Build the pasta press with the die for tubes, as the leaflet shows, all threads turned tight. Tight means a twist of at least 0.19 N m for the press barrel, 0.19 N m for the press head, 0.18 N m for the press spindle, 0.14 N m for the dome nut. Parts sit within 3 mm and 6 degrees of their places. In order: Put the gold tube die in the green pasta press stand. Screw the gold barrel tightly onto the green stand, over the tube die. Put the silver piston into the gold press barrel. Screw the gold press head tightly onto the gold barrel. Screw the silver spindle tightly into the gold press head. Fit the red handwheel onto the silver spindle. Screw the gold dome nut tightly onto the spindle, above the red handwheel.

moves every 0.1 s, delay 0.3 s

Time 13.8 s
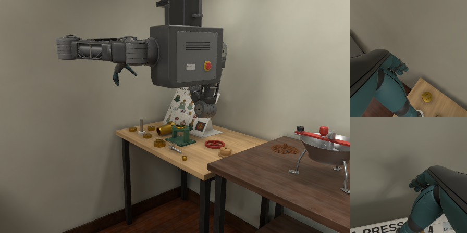C514 R535561727489584554598500519096t515488623i521606624m504606625r487607622e543589640 L427549672532581549592462503096t515512623i521394624m504394625r487393622e378504579

hold
R499499501
R494496503501498501500
R487491506504496503500e499500509
R478484509506493505500e500499515
R470477511508490506500e499498522
R461470512510487507500e497496527
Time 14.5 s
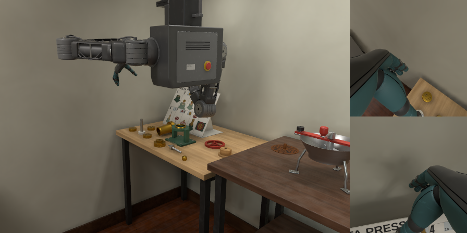C514 R533560728487583554598501521096t515488623i521606624m504606625r487607622e542589641 L427549672532581549592462503096t515512623i521394624m504394625r487393622e378504579

R454464511512484508500e496494533
R448457508513482509500e496491538
R444452502514480509500e495488542
R442449496515478508500e496484544
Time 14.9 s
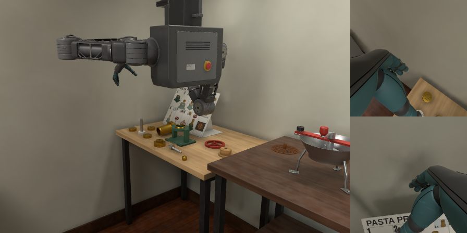C514 R518549732470573561593506537096t515488623i521606624m504606625r487607622e541588650 L427549672532581549592462504096t515512623i521394624m504394625r487393622e378504579

R441448488515476506500e497480547
R442449481514475504500e498474549
R445453474513475503500e500470549
R449460469513476500500e502466547
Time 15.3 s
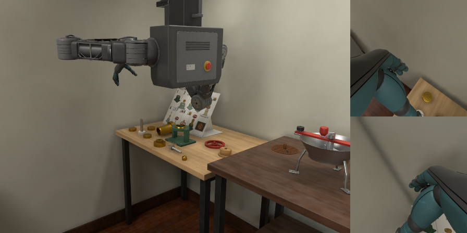C514 R493527732444555562576505564096t515488623i521606624m504606625r487607622e539583668 L426549672532581549592462504096t515512623i521394624m504394625r487393622e378504579

R454469466512477497500e504463545
R461477466510479495500e507460542
R468486469508481493500e510457539
R475495473506484490500e513457535
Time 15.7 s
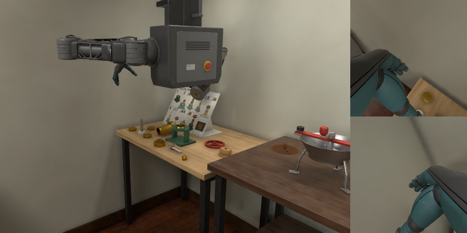C514 R470508720424543548550491586096t515488623i521606624m504606625r487607622e539570689 L426549672532581549592462504096t515512623i521394624m504394625r487393622e378504579

R482502478505487489500e515456530
R489507484503490488500e517457525
R495511490501493488500e518459521
R500513496500495488500e519462516
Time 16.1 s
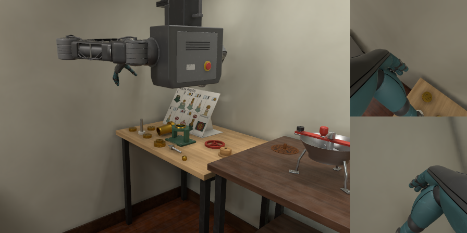C514 R457503707419548534525476594096t515488623i521606624m504606625r487607622e542551706 L427549672532581549592462503096t515512623i521394624m504394625r487393622e378504579

R504514500500498489500e520466513
R506513503499500490500e518469510
R508511505498501491500e515473506
R509509506498501493500e516478504
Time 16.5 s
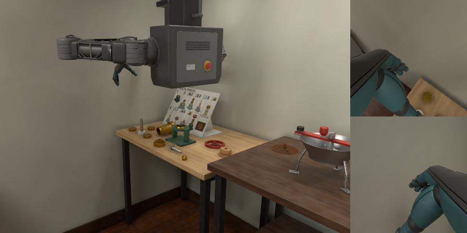C514 R455509704426561529512470595096t515488623i521606624m504606625r487607622e549534715 L426549672532581549592462503096t515512623i521394624m504394625r487393622e378504579

R508508506498502495500e514483503
R507506505498502496500e508487501
R504504503499501497500e506491501
R502502501
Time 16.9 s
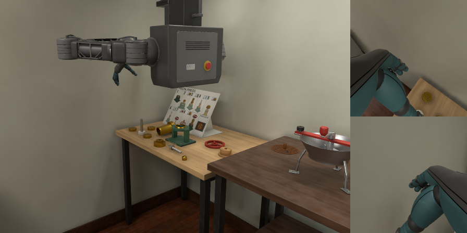C514 R459514706434570529510471595096t515488623i521606624m504606625r487607622e556522718 L426549672532581549592462503096t515512623i521394624m504394625r487393622e378504579

hold
hold
R493488497501499497500
R486474493504497494500
